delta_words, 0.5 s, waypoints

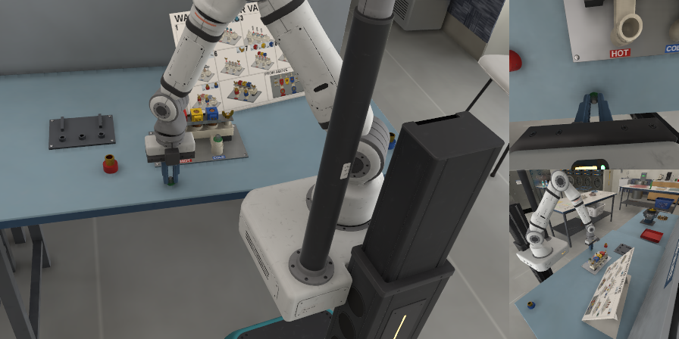R -133 871 963, -1 100 0, 96 0 26, 13. Base. Camera 893, 6 65 76, 100 -9 0

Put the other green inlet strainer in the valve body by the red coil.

R right 10 up 40 away 50 close 13 B499500500
